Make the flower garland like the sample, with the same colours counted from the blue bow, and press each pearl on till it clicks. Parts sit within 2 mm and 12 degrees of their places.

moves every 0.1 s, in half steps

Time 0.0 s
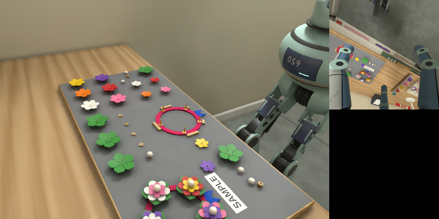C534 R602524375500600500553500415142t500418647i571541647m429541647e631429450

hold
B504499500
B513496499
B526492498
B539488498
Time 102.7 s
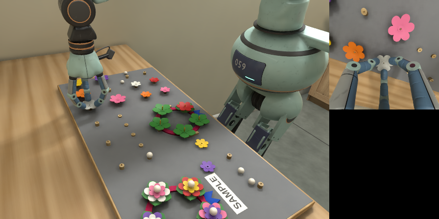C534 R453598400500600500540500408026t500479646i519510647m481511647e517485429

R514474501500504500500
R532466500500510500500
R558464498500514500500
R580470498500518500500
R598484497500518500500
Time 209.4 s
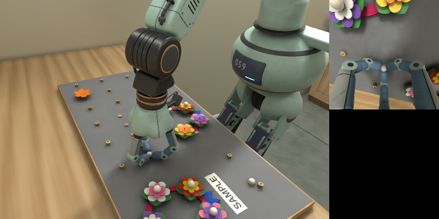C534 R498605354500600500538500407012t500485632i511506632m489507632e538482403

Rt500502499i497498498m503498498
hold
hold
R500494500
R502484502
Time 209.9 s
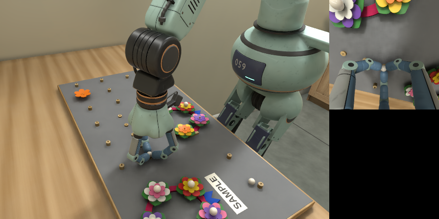C534 R498605354500600500538500407010t500486632i511506632m489506631e538481403

R513474513i498499499m502499499
R526466526
R548462549
R565466567
R569482571
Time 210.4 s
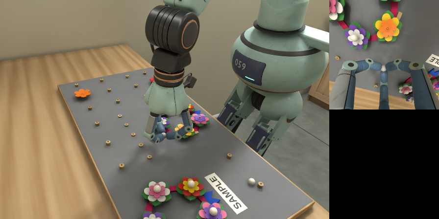C534 R508596364499600500538500407010t500486632i511506632m489506631e543466409

R563498566
R548504549
R530504532
R513504515
hold
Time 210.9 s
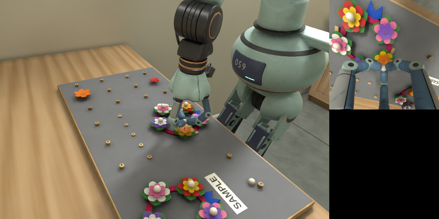C534 R519596376500600500538500407010t500486632i511506632m489506631e546459412

hold
hold
R504506502
R506512504
R504514504
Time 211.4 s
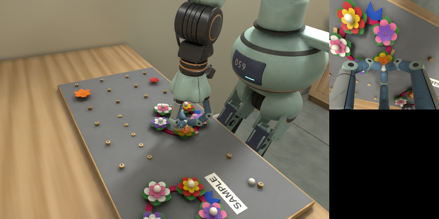C534 R519598376500600500538500407010t500486632i511506632m489506631e546460412

R500512502
R500512500
R500512500
R500508500
hold
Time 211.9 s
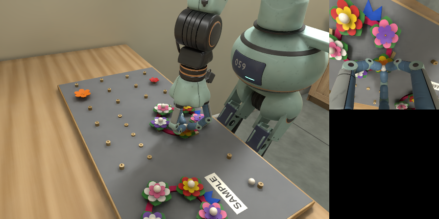C534 R519601377500600500538500407010t500486632i511506632m489506631e545462411

hold
Ri498500499
Ri499500500m501500500
R500494500t500499500i501500500m499501500
R500488500t500497500i503501500m497502500
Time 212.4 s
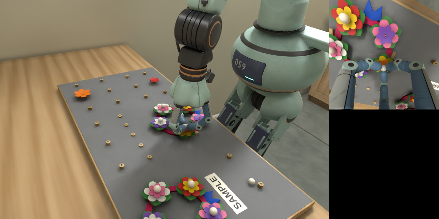C534 R519600377500600500538500407011t500486632i511506632m489506632e545461411

R500482502t500497500
R500482502m498501500
R498488502i502502500m498501500
Ri502502501m498501501
R500500500t500500501
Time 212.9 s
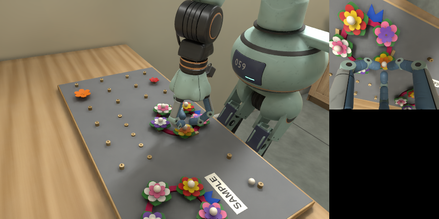C534 R519597377500600500538500407018t500483632i514508632m486508632e546459412

hold
Rt500505500i496498500m504498500
R500502500t500505500
Rt500505500i496497500
R500502500t500504500i496497500m504498500
R500502500t500504500i496497500m504498500
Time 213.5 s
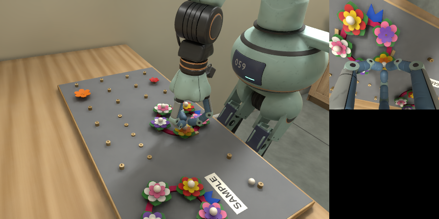C534 R519597377500600500538500407008t500488633i511506633m489506632e546459412

R500502500t500504500i495498500m504498500
R500504500t500505500i495498500m504497500
R500506500t500505500i496498500m504497500
R500508498t500501499i499499499m501499499
R500510498t500503498i496497497m504498497
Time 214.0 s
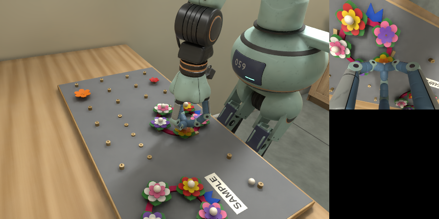C534 R519598377500600500538500407000t500493633i507504634m493504633e546460412

R500512500t500510492i486492488m513492489
R500510500t500517486i478487478m521488479
Rt500521482i474485471m525485472
R498508500t500519484i475485473m524486474
hold
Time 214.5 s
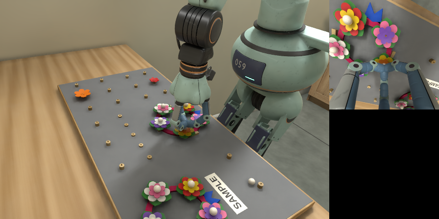C534 R519599377500600500538500407000t500495631i505503632m494503631e546460412

R498506500i476486474m523486475
R498494500t500510491i484491484m515491485
R500482498t500493498i503501496m497502496
R507480491500492500500t500480501i517510501m483510501
R519484481500484500500t500479503i519511502m482511502
